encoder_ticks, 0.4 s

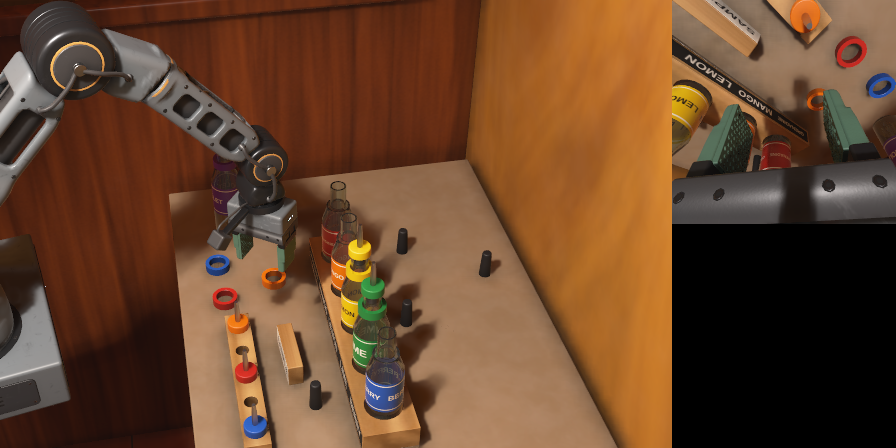R joints -6 37 103 0 39 -37, 519 44 163, 1 0 -100, -68 73 -1, 64. Torso joints 554. Base. Camera 185 -1098 1178, 29 72 -63, 93 -37 0
1985,2469,3223,2043,2496,1626,64,554,0,0,2048

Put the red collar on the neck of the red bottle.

1889,2540,3278,2053,2371,1655,64,554,0,0,2048
